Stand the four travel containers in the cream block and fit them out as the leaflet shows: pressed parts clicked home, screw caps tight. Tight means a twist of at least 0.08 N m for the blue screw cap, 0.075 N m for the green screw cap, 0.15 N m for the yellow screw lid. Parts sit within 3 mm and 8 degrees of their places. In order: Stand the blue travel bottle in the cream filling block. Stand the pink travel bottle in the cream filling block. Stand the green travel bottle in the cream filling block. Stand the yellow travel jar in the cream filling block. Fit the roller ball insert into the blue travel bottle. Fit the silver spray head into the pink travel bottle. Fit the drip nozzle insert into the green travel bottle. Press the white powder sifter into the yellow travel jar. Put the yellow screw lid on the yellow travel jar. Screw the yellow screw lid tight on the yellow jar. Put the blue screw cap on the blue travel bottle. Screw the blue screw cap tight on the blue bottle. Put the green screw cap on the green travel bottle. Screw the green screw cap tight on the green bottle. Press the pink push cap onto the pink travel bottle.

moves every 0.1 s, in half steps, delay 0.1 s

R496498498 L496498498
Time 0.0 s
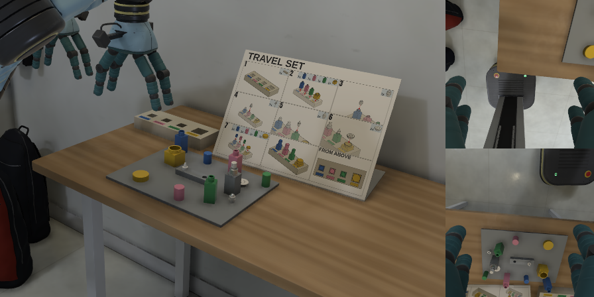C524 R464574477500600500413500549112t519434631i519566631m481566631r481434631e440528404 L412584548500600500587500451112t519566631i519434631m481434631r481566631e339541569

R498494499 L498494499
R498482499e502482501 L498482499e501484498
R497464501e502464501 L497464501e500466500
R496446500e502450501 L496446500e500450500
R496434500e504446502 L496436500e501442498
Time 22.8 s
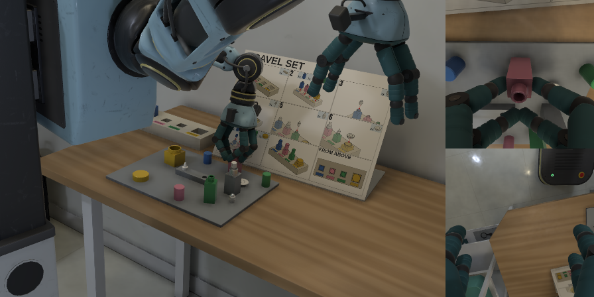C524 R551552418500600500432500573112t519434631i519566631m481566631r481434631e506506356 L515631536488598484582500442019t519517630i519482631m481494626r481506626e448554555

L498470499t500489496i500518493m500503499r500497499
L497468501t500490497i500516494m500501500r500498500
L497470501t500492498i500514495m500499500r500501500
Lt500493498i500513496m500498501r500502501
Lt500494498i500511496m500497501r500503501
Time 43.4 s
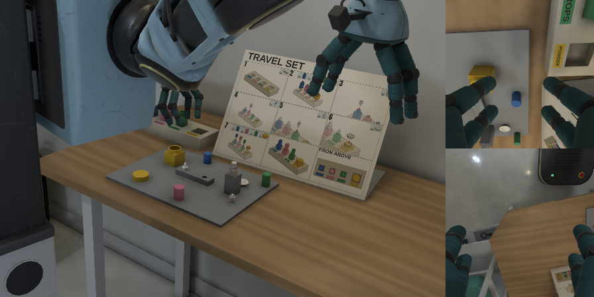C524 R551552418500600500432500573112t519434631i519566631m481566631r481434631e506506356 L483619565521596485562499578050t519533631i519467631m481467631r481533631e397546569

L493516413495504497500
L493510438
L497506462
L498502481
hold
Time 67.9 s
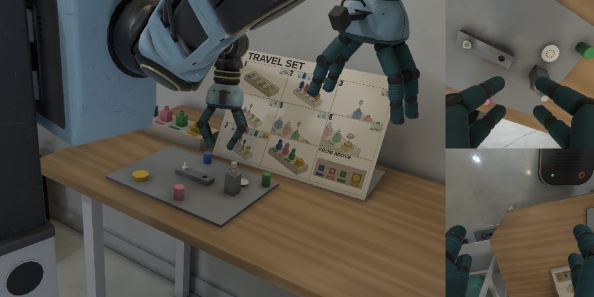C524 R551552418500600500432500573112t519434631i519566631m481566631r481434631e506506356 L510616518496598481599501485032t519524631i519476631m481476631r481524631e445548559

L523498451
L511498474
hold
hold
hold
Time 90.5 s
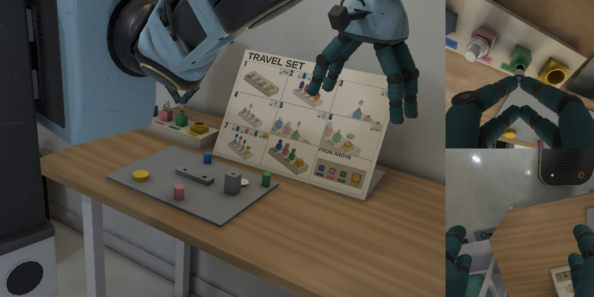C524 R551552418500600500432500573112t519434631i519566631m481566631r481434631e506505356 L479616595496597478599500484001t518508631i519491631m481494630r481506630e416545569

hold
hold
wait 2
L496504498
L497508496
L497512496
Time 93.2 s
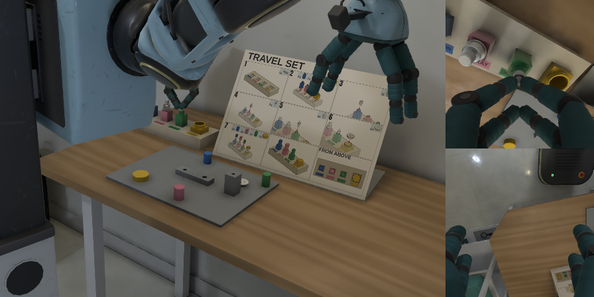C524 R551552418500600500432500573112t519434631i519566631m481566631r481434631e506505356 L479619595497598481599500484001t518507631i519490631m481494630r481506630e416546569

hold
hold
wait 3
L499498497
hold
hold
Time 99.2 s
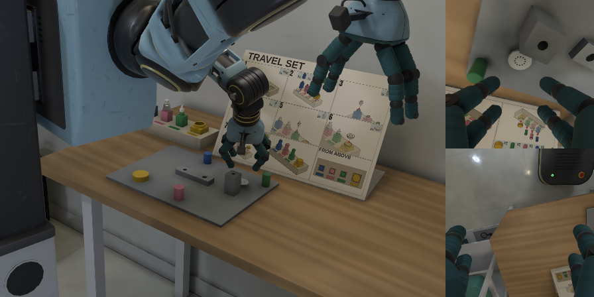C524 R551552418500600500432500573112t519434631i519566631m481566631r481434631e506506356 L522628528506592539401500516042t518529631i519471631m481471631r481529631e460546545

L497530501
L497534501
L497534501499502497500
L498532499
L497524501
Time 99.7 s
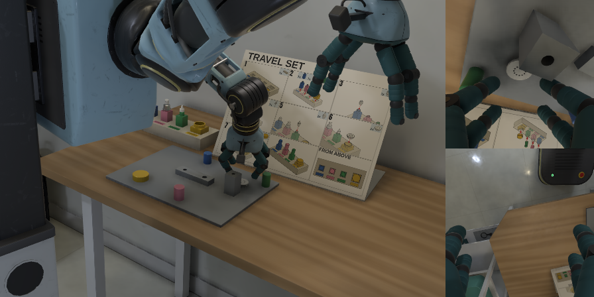C524 R551552418500600500432500573112t519434631i519566631m481566631r481434631e506506356 L522635528506592538401500516042t518529631i519471631m481471631r481529631e461550544

L496518498500500500500
L497510501
hold
hold
L497500501
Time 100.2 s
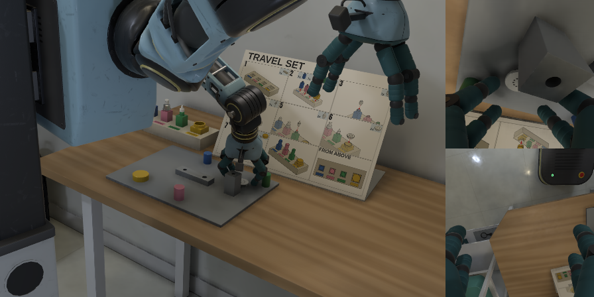C524 R551552418500600500432500573112t519434631i519566631m481566631r481434631e506506356 L522638528506592538401500516042t518529631i519471631m481471631r481529631e461552543

Lt500495500i500505500m500505500r500495500
hold
Lt500495500m500505500r500495500
Lt500494500i500505500m500505500r500495500
Li500505500m500505500r500495500
Lt500498500i500502500m500501500r500499500
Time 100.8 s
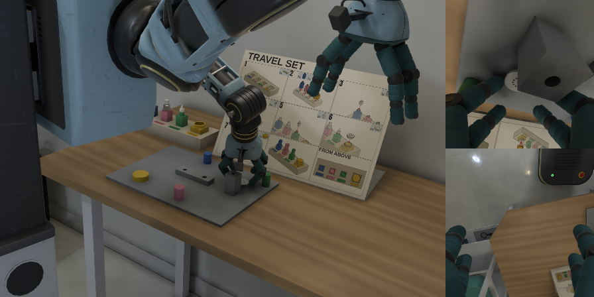C524 R551552418500600500432500573112t519434631i519566631m481566631r481434631e506506356 L522638528506592538401500516031t518523632i519476631m481478631r481522631e461552543

Lt500495499i500506499m500505499r500494499
Lm500505499
L497496501
L497488501t500496499i500506498m500504499r500496499
L497482501i500507498
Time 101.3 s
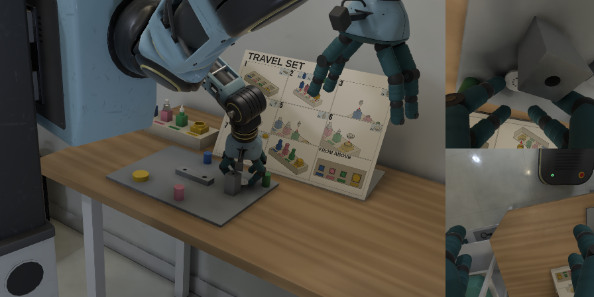C524 R551552418500600500432500573112t519434631i519566631m481566631r481434631e506506356 L522638528506592538401500516028t518521631i519477631m481483630r481517630e461551544

L498476499
L498476499
L498476499
L497480501
hold
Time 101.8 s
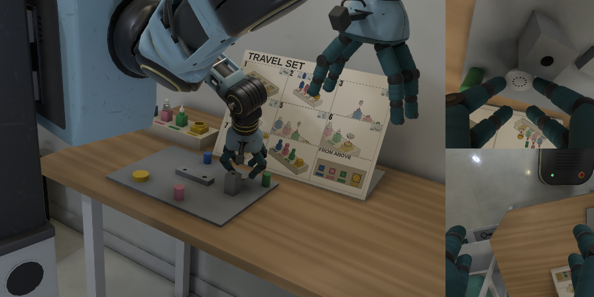C524 R551552418500600500432500573112t519434631i519566631m481566631r481434631e506506356 L522633528506592538401500516027t518521631i519478631m481484630r481515630e461549545

hold
hold
L494488508500498500500
L486474518500496500500
L466460545500484500500
L444452570500474500500
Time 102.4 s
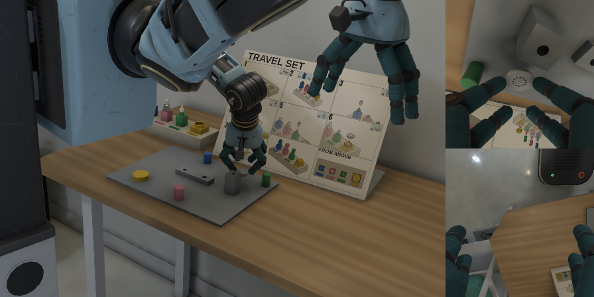C524 R551552418500600500432500573112t519434631i519566631m481566631r481434631e506506356 L521631529506592538401500515027t518521631i519478631m481484630r481515630e460547546

L422450586500464500500
L412452594500458500500
L410454598500452500500
L411456603499448502500
L426456610501446503500
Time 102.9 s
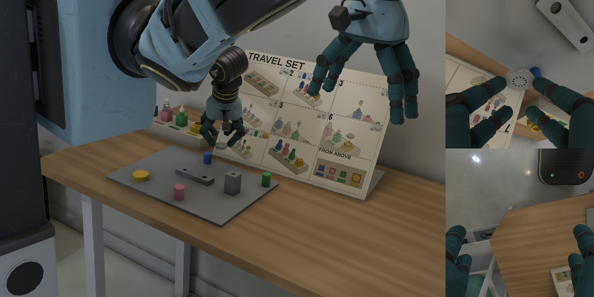C524 R551552418500600500432500573112t519434631i519566631m481566631r481434631e506506356 L506621547497592539400501490027t518521631i519478631m481484630r481515630e445539559

L439458619501444503500
L458464627501446503500
L472472634502448501500
L483492635502450501500
L486514628502454501500
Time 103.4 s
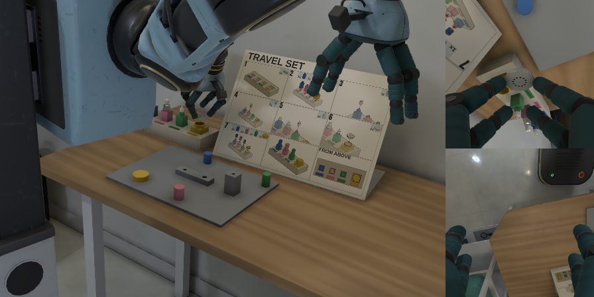C524 R551552418500600500432500573112t519434631i519566631m481566631r481434631e506506356 L493612572482592534412500452027t518521631i519478631m481484630r481515630e432536566

L490540598500462500500
L493554566503472499500
L494552533503484499500
L497540514503492499500
L496522503
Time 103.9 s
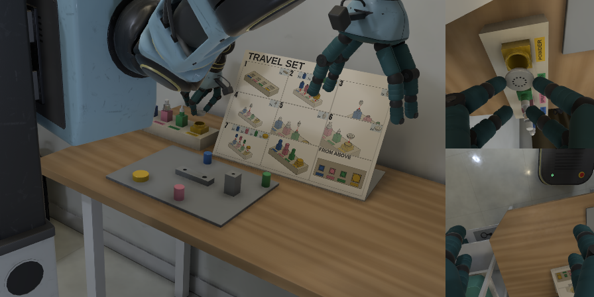C524 R551552418500600500432500573112t519434631i519566631m481566631r481434631e506506356 L490621592472592527429499430027t518521631i519478631m481484630r481515630e435542565

hold
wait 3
L498500499
hold
L499500497
hold
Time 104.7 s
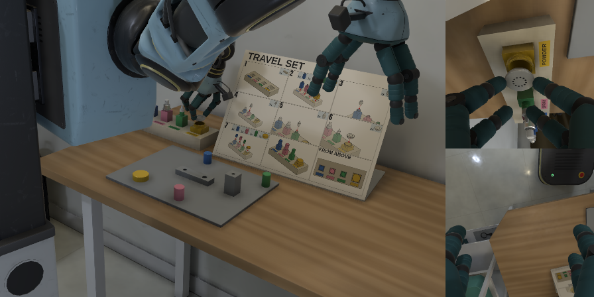C524 R551552418500600500432500573112t519434631i519566631m481566631r481434631e506506356 L490623592472592528429500429027t518521631i519478631m481484630r481515630e436543564

L498500499
hold
hold
L498504499
L498508499
L498512499
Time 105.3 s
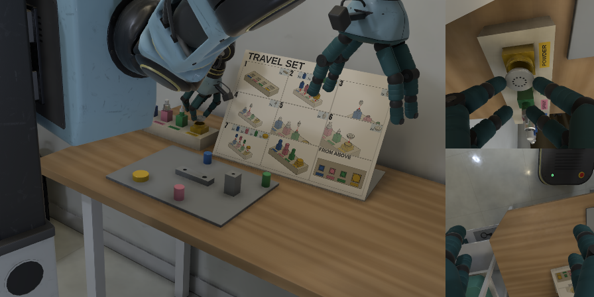C524 R551552418500600500432500573112t519434631i519566631m481566631r481434631e506506356 L491623592472592528429500430027t518521631i519478631m481484630r481515630e436544564

L497512501
L497512501
L497510501
L498508499
L498506499i500504499
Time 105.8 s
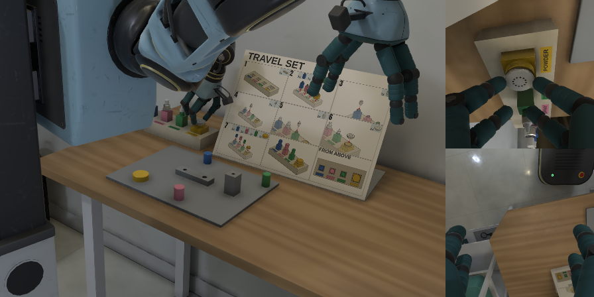C524 R551552418500600500432500573112t519434631i519566631m481566631r481434631e506506356 L491626592472592528429500430027t518521631i519478631m481484630r481515630e436545564

Lt500499500i500501500
Lt500501500i500499500m500499500r500501500
Lt500503500i500497500m500496500r500504500
Lt500505500i500495500m500494500r500506500
Lt500506500i500494500m500491501r500510501
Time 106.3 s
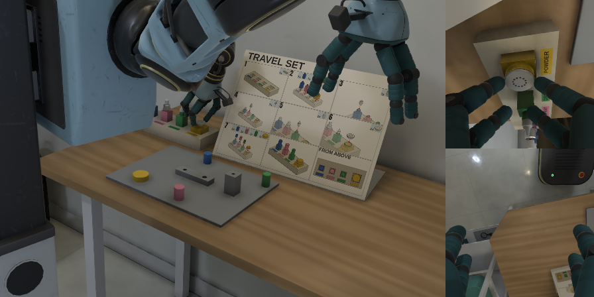C524 R551552418500600500432500573112t519434631i519566631m481566631r481434631e506506356 L491627592472592528429500430033t518524631i519475631m481482630r481518630e437545564

Lt500503500i500498500m500492501
Lr500507501
hold
L498492499m500498501
L498486499
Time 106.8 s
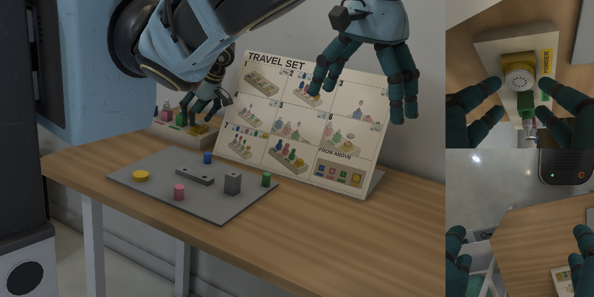C524 R551552418500600500432500573112t519434631i519566631m481566631r481434631e506506356 L491627592472592528429500430038t518527631i519473631m481474631r481526631e437545564

L498482499
L497482501t500494500i500505500m500505500r500495500
L497486501
Lt500494500i500505500m500506500
L498496499t500494500i500505500m500505500r500495500
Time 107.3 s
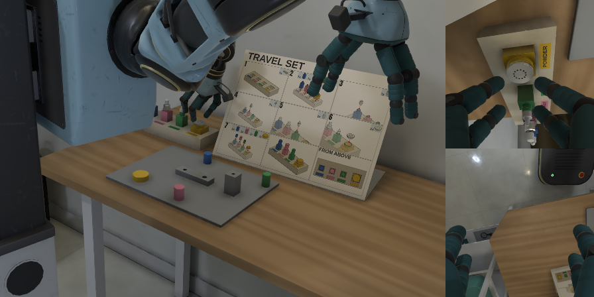C524 R551552418500600500432500573112t519434631i519566631m481566631r481434631e506506356 L491623592473592528429500430030t518522631i519477631m481477631r481523631e436544564

Lt500494500i500505500m500505500r500495500
Lt500494500i500505500m500505500
Lt500494500i500505500m500505500r500495500
Lt500494500i500505500m500505500r500496500
Lt500495500i500505500m500505500r500496500
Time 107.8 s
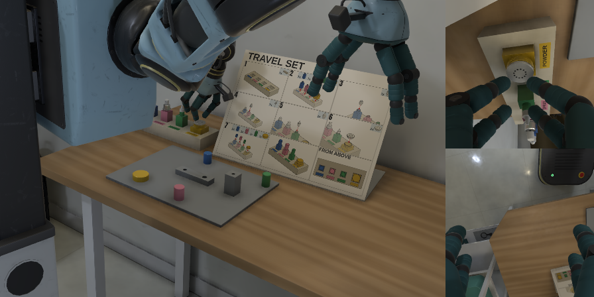C524 R551552418500600500432500573112t519434631i519566631m481566631r481434631e506506356 L491623592472592528429500430013t518513631i519484631m481484631r481516631e436543564

Li500505500m500505500r500496500
Li500505500m500505500r500496500
Lr500496500
L498500499t500497499i500503499m500503499r500497499
L497502501t500499500i500501500m500501500r500497500
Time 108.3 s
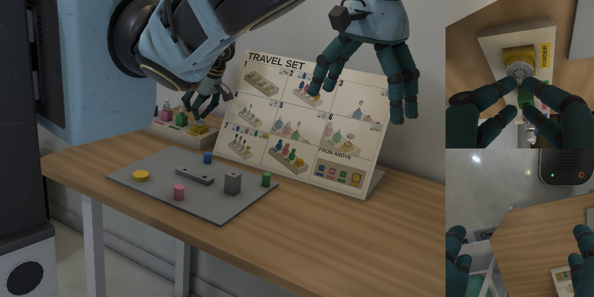C524 R551552418500600500432500573112t519434631i519566631m481566631r481434631e506506356 L491623592472592528429500430004t518510631i519489631m481490631r481512631e436543564

L497506501
L497508501t500501500
L498510499
L498510499
L498512499
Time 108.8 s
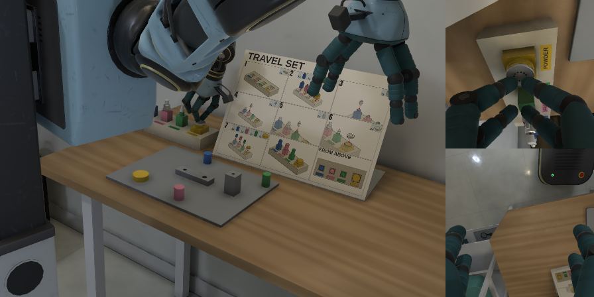C524 R551552418500600500432500573112t519434631i519566631m481566631r481434631e506506356 L491625592472592528429500429003t518509631i519490631m481490631r481509631e436544564

L498518499
L498522499
L497526501t501501501
Li500500501
hold
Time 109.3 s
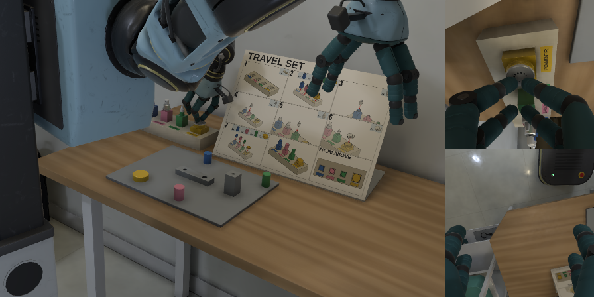C524 R551552417500600500432500573112t519434631i519566631m481566631r481434631e507506357 L491625592473592528429501429003t518509630i519490630m481490631r481509631e437545564

L497524501
Lt502501501
hold
L497522501i500501502
L497514501t502501502
L497504501t502508502i500493502m500493500r500507500
L496498498t502509501i500492502
L496492498t502510501i500490501m500494500
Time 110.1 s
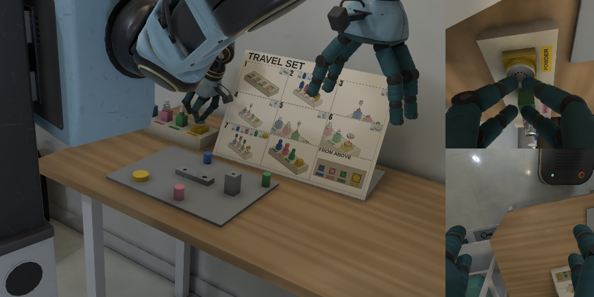C524 R551552418500600500432500573112t519434631i519566631m481566631r481434631e506506357 L491625592473592528429501430003t518510631i519491631m481490631r481510631e436545564

L494480495t501510501i500490501
L489470483500494500500t500508500i500490500m500496500r500504500
L473474452496476495500t499509499i500490499m500490500r500510500
L457488422493452492500t499506499i500493499r500510500
L446504403491432487500t499503499
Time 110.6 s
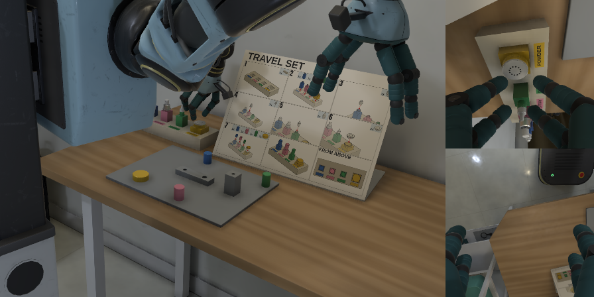C524 R551552418500600500432500573112t519434631i519566631m481566631r481434631e506506356 L489621587472593525434500424032t519525631i519477632m481479631r481520631e432542566

L444514395490420484500
L445518393491414482500
L446520394491410482500
L448520395494408481500
L449520398497408480500e437508508
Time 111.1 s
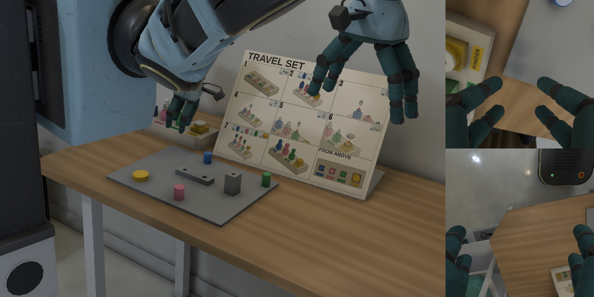C524 R551552418500600500432500573112t519434631i519566631m481566631r481434631e506506356 L478624564477597504489502401036t519526631i519474631m481474631r481526631e418544569

L451518398501406480500
L451518398504406479500
L450518396506406480500
L448518395507410481500
L451516403507422486500
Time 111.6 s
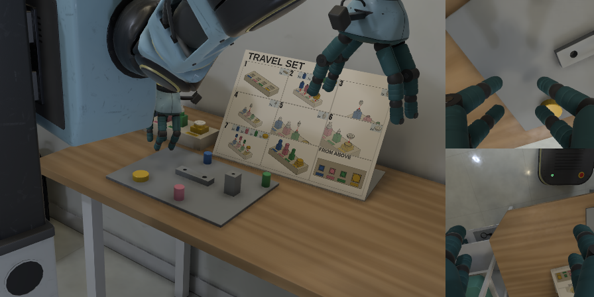C524 R551552418500600500432500573112t519434631i519566631m481566631r481434631e506506356 L469628544491600497549502413036t519526631i519474631m481474631r481526631e407546570

L454514414507436490500
L466512435505456494500
L475508456502474496500
L485504477501488498500
hold
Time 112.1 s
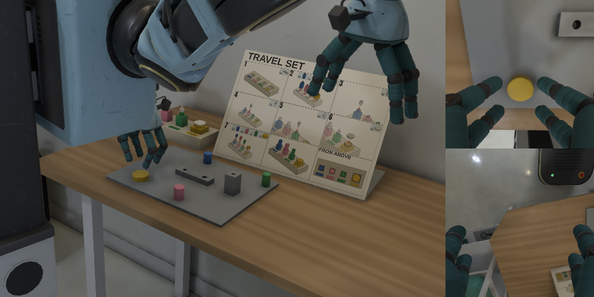C524 R551552418500600500432500573112t519434631i519566631m481566631r481434631e507506357 L461631527500600500582500443036t519526631i519474631m481474631r481526631e403550569

hold
hold
L498510499
L500520500
L498528499
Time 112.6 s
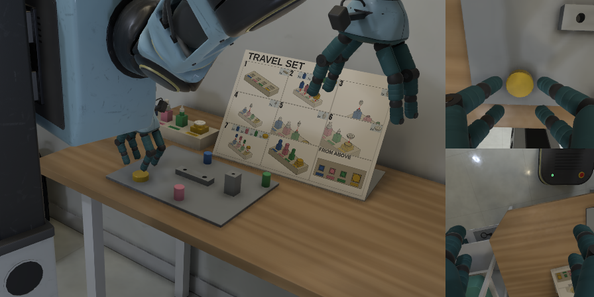C524 R551552418500600500432500573112t519434631i519566631m481566631r481434631e506506357 L461632526500600500583500444036t519526631i519474631m481474631r481526631e403551569

L498530499
L497530501
L497528501
L498524499
L498518499
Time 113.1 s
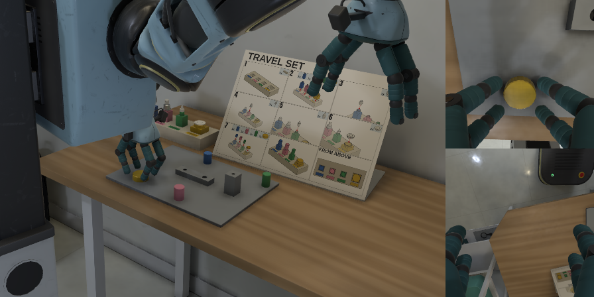C524 R551552418500600500432500573112t519434631i519566631m481566631r481434631e506506357 L461639526500600500583501444036t519526631i519474631m481474631r481526631e404554568

hold
hold
hold
L498500499t500495500i500506500m500506500r500494500
Lt500489500i500512500m500512500r500488500
Lt500489500
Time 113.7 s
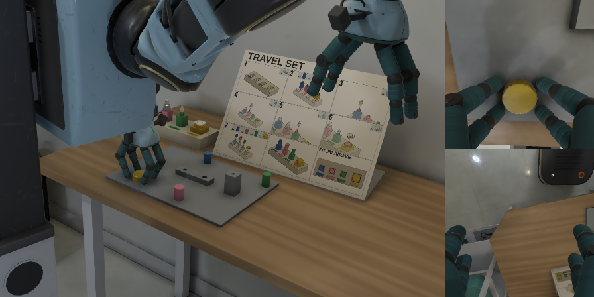C524 R551552418500600500432500573112t519434631i519566631m481566631r481434631e506506357 L461640526500600500583500444032t519524631i519476631m481476631r481524631e405555568

Lt500494498i500511496m500511496r500490497
Lt500486494i500524489m500525488r500477489
Lt500476487i500537477m500537476r500464477
Lt500475486i500536476m500537475r500463475
L498494499t499476487i500534478m500536476
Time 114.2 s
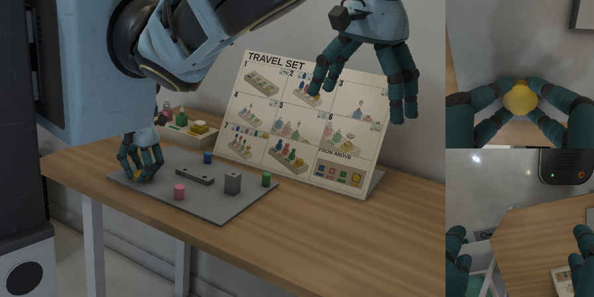C524 R551552418500600500432500573112t519434631i519566631m481566631r481434631e506506357 L461640526500600500583500444013t520515629i519486629m481486630r481515630e405555568

L498488499t498477488m500535477r500464477
L497478501t498478489i500535477m500536476
L498472499
L500470500
L498474499
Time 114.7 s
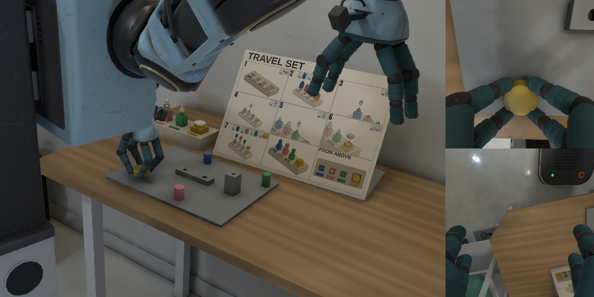C524 R551552418500600500432500573112t519434631i519566631m481566631r481434631e506506357 L461636526500600500583500444011t520514628i519486629m481486630r481515630e403553568

hold
L498492499
hold
hold
hold
L504496513500496500500e499490502
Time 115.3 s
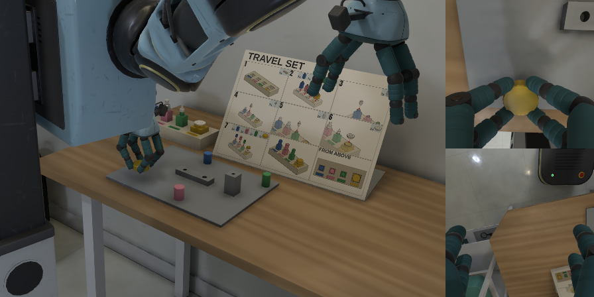C524 R551552418500600500432500573112t519434631i519566631m481566631r481434631e506506357 L461634526500600500583500444011t520514628i519486629m481486630r481515630e403552568

L513494527500486500500e498486504
L525490549500458500500
L533486562500428500500
L537484573500406500500
L539484574501396498500
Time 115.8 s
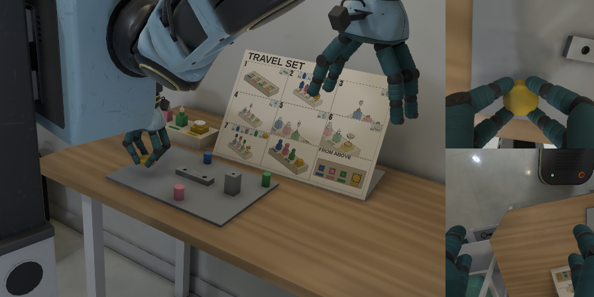C524 R551552418500600500432500573112t519434631i519566631m481566631r481434631e506506357 L465632535499600500595501470011t520514628i519486629m481486630r481515630e402550569

L538484571501394498500
L535484567501392498500e509496500
L534484565500392500500e513492502
L534486565502390501500
L533486562502390501500
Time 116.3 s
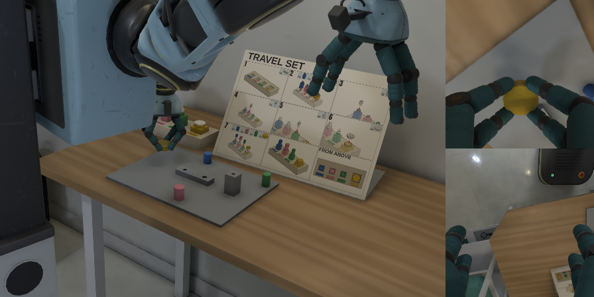C524 R551552418500600500432500573112t519434631i519566631m481566631r481434631e506506356 L472629549500600499591500541011t520514628i519486629m481486630r481515630e403550569

L533486562503390499500
L532486561501392498500
L532486561501392498500
L533486562501392498500
L533486564502390501500
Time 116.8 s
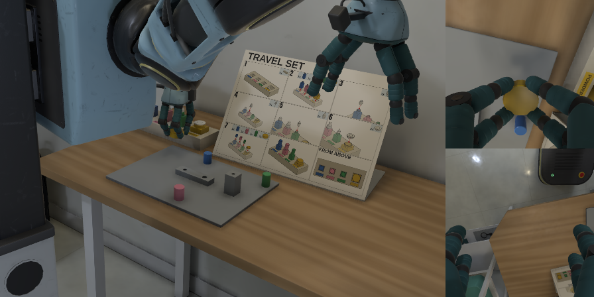C524 R551552418500600500432500573112t519434631i519566631m481566631r481434631e506506356 L480626564500600499524501597011t520514628i519486629m481486630r481515630e407550569

L534486565502392501500
L536484566503392499500e537496499
L537486568503394499500
L538488571501398498500
L534494565501410498500
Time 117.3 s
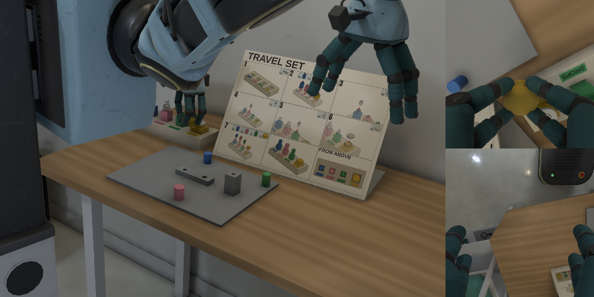C524 R551552418500600500432500573112t519434631i519566631m481566631r481434631e506506356 L488623579499600500445500584011t520514628i519486629m481486630r481515630e416551569

L530498556501428498500
L520506540503452499500
L511512526503474499500
L504510513503488499500
L500506504
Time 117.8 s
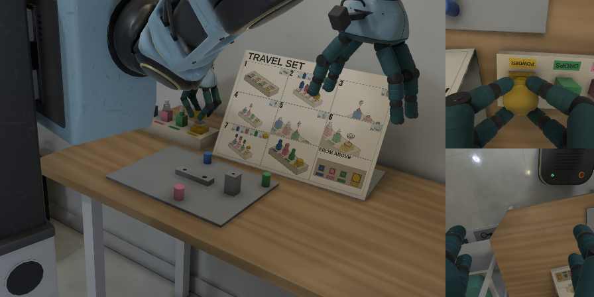C524 R551552418500600500432500573112t519434631i519566631m481566631r481434631e506506356 L493623588500600500416500554011t520514628i519486629m481486630r481515630e422552567

hold
hold
hold
L498504499
L497508501
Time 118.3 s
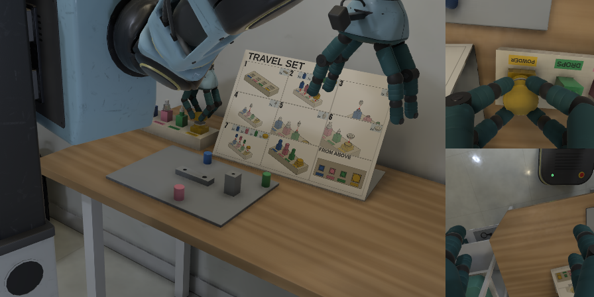C524 R551552418500600500432500573112t519434631i519566631m481566631r481434631e506506356 L494624589500600500415500552011t520514628i519486629m481486630r481515630e422552567

L497512501
L498514499
L498512499
L498512499
L498510499
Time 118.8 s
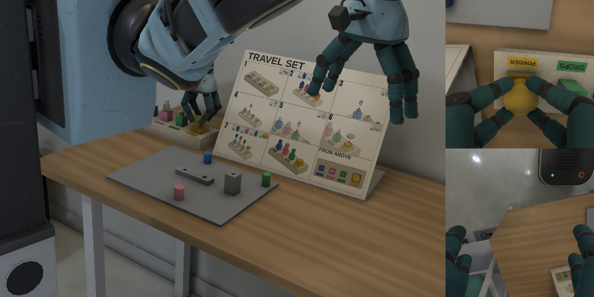C524 R551552418500600500432500573112t519434631i519566631m481566631r481434631e506506356 L494627589500600500415500552011t520514628i519486629m481486630r481515630e423553567

L498510499500504500500
L498506499500518500500
L498502499500540500500
L498500499500572500500
L496500498500602500500
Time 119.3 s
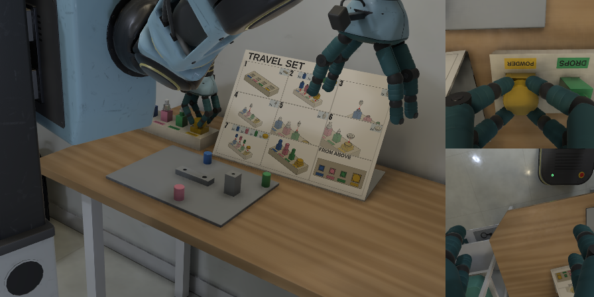C524 R551552418500600500432500573112t519434631i519566631m481566631r481434631e506506356 L494629589500600500427500569011t520514628i519486629m481486629r481515630e423554567

L496500498500620500500
L496500500500626500500
L497500501500628500500
L497500501500628500500
L497500501500628500500
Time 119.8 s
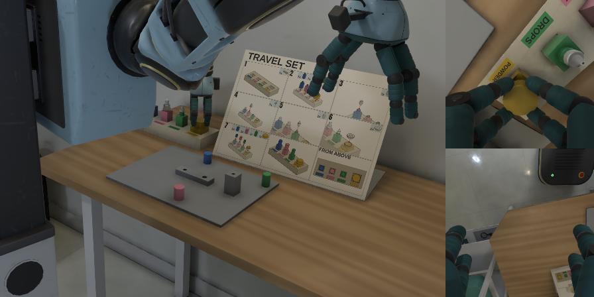C524 R551552418500600500432500573112t519434631i519566631m481566631r481434631e506506356 L493629589500600500512500599011t520513628i519486629m481486629r481515630e423553567

L497500501500628500500
L497500501502628501500
L497500501502628501500
L497500501500628500500
L497500501500628500500
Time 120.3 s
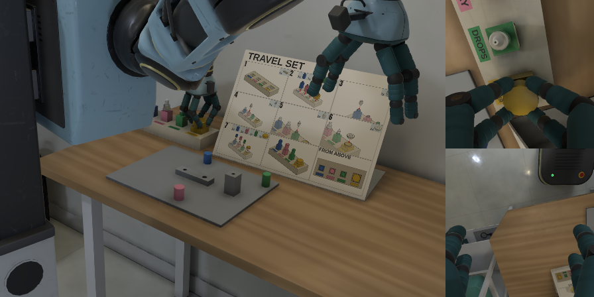C524 R551552418500600500432500573112t519434631i519566631m481566631r481434631e506506356 L493629589500600500588500547011t520513628i519486629m481486629r481515630e423553567

L497500501500628500500e504490502
L499500502501628498500
L499500502501628498500
L499498502501628498500
L499498502500626500500
